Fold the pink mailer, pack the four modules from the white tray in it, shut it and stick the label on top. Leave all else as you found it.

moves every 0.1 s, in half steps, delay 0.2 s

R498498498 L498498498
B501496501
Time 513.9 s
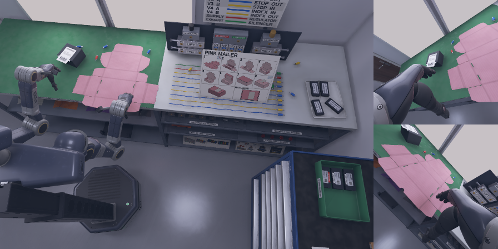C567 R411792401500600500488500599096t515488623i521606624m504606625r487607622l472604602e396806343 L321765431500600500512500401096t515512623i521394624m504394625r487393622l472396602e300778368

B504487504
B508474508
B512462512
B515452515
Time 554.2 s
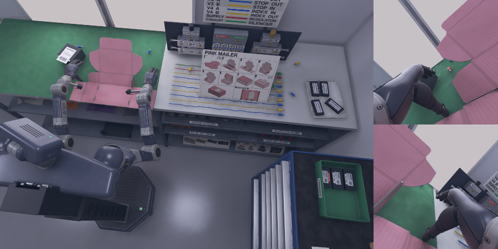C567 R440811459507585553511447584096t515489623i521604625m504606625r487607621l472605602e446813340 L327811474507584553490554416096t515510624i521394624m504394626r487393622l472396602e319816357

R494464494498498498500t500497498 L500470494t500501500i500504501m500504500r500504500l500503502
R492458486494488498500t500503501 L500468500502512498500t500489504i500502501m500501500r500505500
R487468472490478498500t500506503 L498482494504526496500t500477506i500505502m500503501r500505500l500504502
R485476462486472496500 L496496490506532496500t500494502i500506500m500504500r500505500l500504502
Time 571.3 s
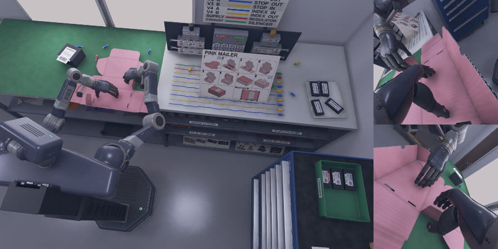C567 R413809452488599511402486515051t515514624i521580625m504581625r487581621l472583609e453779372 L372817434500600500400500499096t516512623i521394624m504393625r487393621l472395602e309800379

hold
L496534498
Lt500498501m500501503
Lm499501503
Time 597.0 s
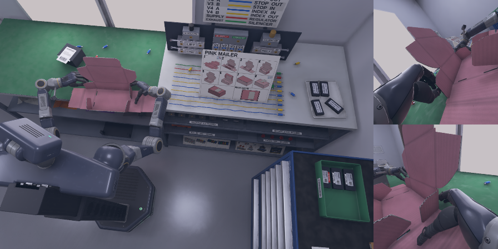C567 R412817438427567485460476588096t526482620i521596626m504607625r488607621l472605602e449806350 L338811452562574524430567474003t515462624i521443625m504443625r488441621l472439609e300810366

L527496461492510520500
L535496467492514522500
L539496471492518524500
Ri500499500 L538494477495520526500
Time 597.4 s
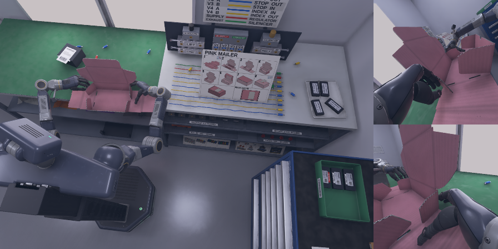C567 R412817438428567485460476588096t525482620i521596627m504607625r488607621l472605602e449806350 L342811443552584516420555475007t515464624i521442625m504442625r488441621l472439609e300812362

L536494483497522526500
L538494487496524524500
Ri500499500 L540496489497522526500i500501500
Rt480504500 L544496491496516524500m500499501
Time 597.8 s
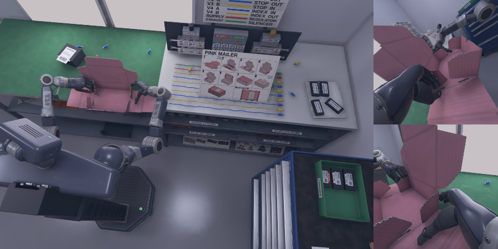C567 R412817438427567485460476589096t525482620i521597626m504607625r488607621l472605602e449806350 L349810439537593506408538486007t515464624i521441625m504442625r488441621l472439609e300809368

L548498495498506520500
Ri502496501 L548500505500498514500l499498500
L544500513500492506500
Rt481504500 L528500509
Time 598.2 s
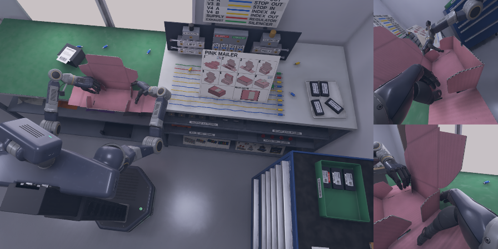C567 R413817438427567485460476589096t526482620i520598626m504607625r488607621l472605602e449806350 L358810437523597502403523494007t515464624i521442625m504441626r488441621l473440609e303804374

Ri503495502 Ll498498500
Ri503494502
R498514494t480504500 Ll497497501
Ll496497501
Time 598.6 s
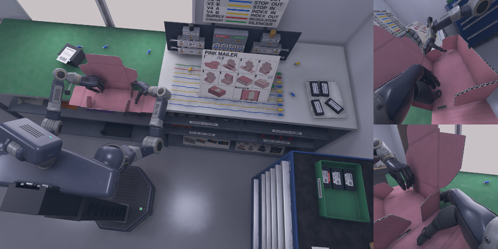C567 R413817438427567486461476589096t526481620i520601626m504607625r488607621l472605602e449806350 L362810439521598502403521491007t515464624i521442625m504441626r488441621l475441609e305803376

Rt484504500i502494501 L500502502l495497501
Rt485504500
Rt485504500i503495501 L496490494
L488470480l496498500
